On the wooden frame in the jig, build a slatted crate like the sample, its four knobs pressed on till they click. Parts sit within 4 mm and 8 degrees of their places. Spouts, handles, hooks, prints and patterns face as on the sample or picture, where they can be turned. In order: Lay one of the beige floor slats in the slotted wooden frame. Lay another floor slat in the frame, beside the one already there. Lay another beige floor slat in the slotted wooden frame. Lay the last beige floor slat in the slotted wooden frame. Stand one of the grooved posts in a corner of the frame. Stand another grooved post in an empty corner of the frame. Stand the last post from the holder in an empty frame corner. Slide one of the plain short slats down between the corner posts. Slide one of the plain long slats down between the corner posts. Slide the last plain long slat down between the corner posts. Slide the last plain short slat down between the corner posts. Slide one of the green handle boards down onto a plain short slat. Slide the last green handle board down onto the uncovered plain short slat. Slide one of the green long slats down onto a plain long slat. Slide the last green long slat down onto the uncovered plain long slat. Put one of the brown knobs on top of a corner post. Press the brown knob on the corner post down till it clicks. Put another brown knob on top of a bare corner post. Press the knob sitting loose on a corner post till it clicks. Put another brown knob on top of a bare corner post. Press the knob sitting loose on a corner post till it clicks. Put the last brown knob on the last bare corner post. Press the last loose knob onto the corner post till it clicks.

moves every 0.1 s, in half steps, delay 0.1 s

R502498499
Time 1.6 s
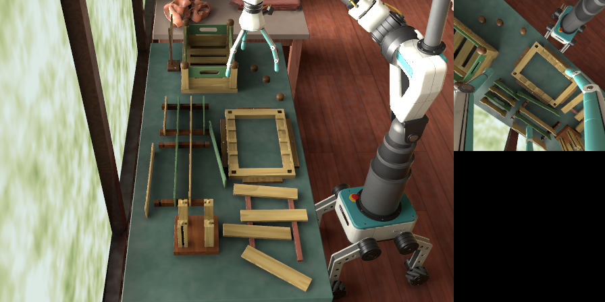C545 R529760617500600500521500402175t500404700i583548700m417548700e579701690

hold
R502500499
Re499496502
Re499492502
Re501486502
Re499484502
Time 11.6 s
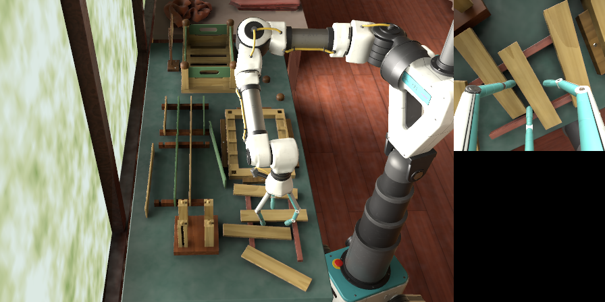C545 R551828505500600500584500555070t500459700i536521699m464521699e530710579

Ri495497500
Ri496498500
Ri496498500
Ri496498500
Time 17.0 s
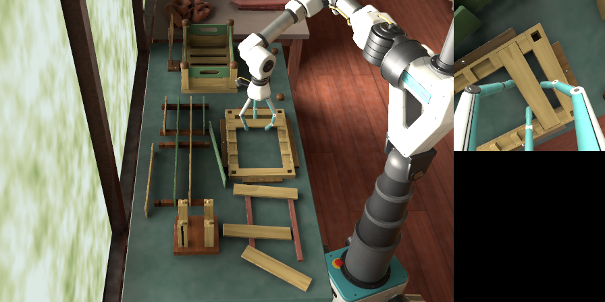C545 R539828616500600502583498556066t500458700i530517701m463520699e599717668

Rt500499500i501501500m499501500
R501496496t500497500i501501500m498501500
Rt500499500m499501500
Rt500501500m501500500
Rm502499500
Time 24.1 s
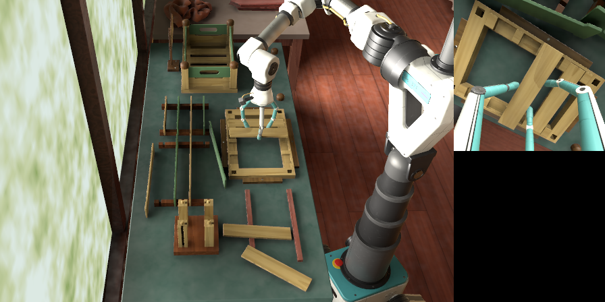C545 R540822601500600499495501600066t500467700i537522699m464522699e592716666

hold
hold
hold
hold
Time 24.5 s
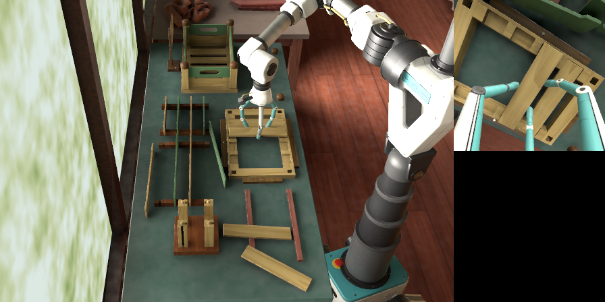C545 R540824603500600499495500600066t500467700i537522699m464522699e593716666

hold
hold
R501496496
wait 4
R502500499498498499500
R502504499497498497500
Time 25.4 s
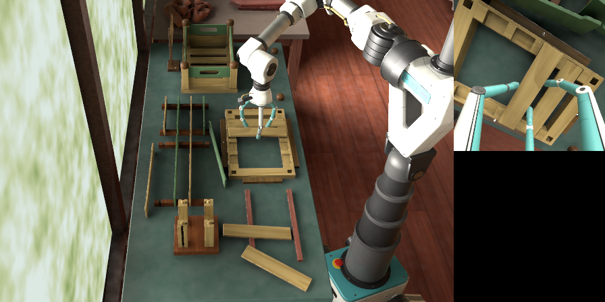C545 R540824603500600499495500600066t500467700i537522699m464522699e592716666

R504506501
R502506501
R502506499
R503508497
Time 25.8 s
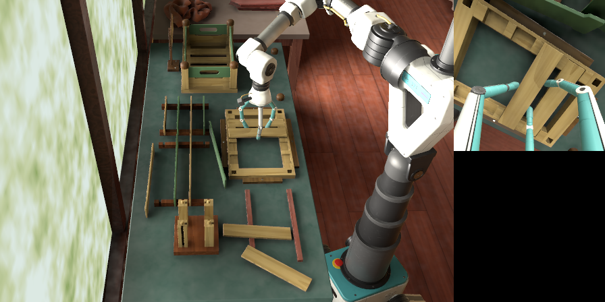C545 R540825603501600498494502600066t500467700i537522699m464522699e592716666

R505510497
R504512499
hold
R502504499
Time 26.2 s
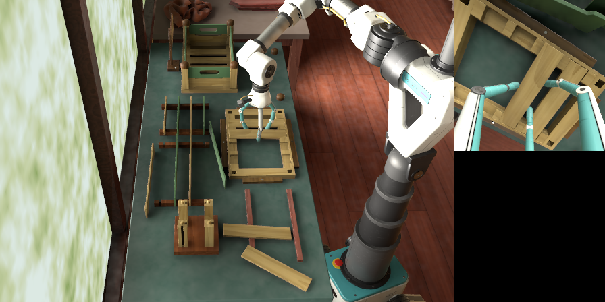C545 R540827603501600498494502600066t500468700i537523699m464522699e591716666

hold
hold
R502496501
Rt500501500i500499500m500499500
Rt500499500i501500500m499500500
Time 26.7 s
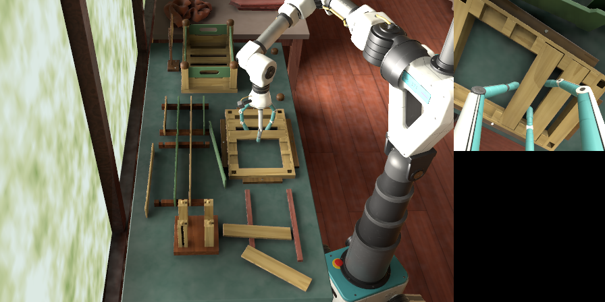C545 R540828603501600498494502600066t500468700i537523699m463522699e591716666

R502498501t500499500i501501500m499501500
Rt500498500i502501500m498501500
Rt500498500i503502500m497502500
Rt500497500i503502500m497502500
Rt500493499i502500500m499500500
R502490499i499499500m501499500
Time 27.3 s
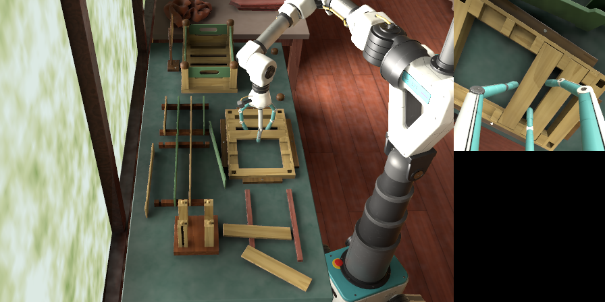C545 R540828603501600498494502600074t500464700i540525699m460524699e591716666

R503480497i498497500m502498500
R502468494i497497500m503497500
R503456490i497498500
R501452467
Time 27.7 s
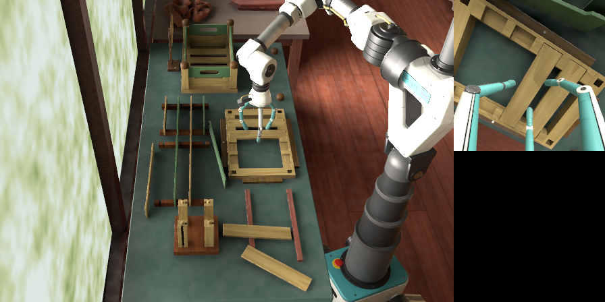C545 R540826603501600498494502600074t500458699i538522699m462522699e592716666

R502454432499500502500
R498462393
R499472364501500504500
R499480349501500504500e369482428
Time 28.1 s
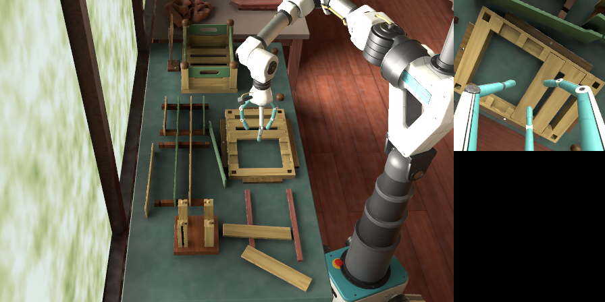C545 R540818592500600498494502600072t500458699i536522699m463521699e582715662

R501486344501500504500e362478409
R499488343501502504500e364474397
R499490343500502506500
R501492344
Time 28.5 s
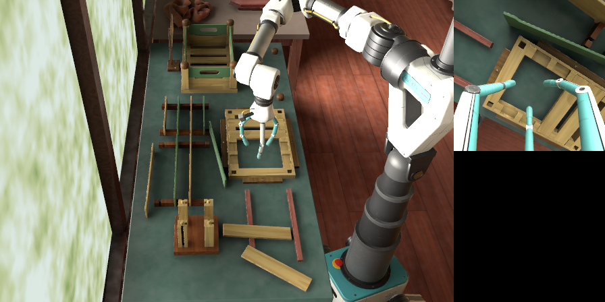C545 R539816566498600499495501600072t500458699i536521699m463521699e558711644

R501496344500500506500
R501498344e404494359
R499498343500500506500
R501500344
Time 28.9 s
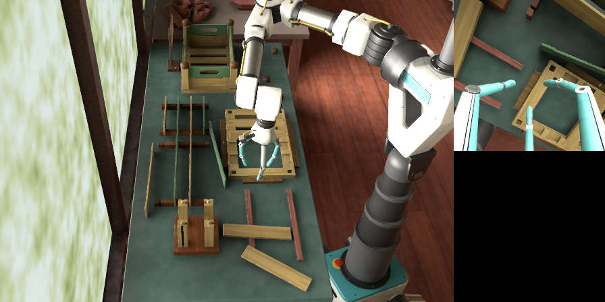C545 R538815543495600499495500600072t500458699i536521699m463521699e544710626

R501500344498502506500
R500504348498502506500
R500506354e470510357
R502512369501500504500e479514373
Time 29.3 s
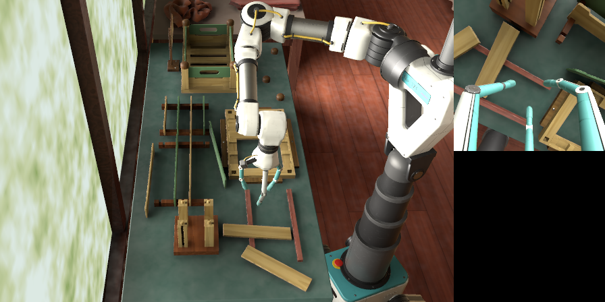C545 R537816514492600500496500600072t500458699i536521699m463521699e531712593

R500514389499500504500e489512390
R502518417499500504500e496520424
R501520446e499516448
R501516469e500514471
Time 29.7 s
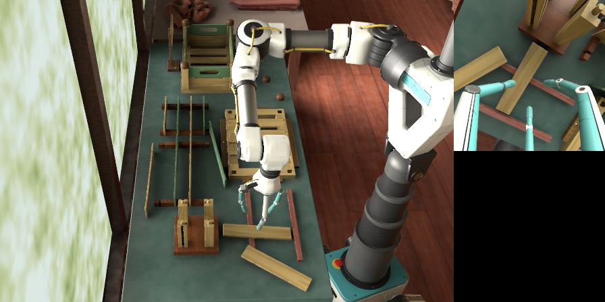C545 R537819496490600500496499600072t500458699i536521699m463521699e530714576

R502510486e500512492
Re501504498
hold
hold
